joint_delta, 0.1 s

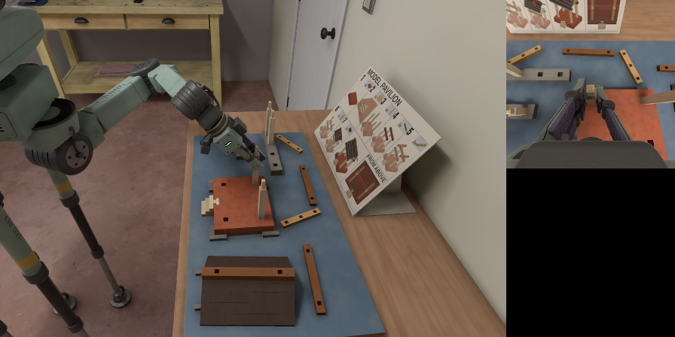R joints -64 95 68 132 109 88 112, 715 -13 128, 64 0 -76, 0 -100 0, 15. Torso joints 603. Base. Camera 614 -676 670, 11 76 -65, 99 -11 3

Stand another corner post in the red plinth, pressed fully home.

R505493524494504497503485 T498 B500500500
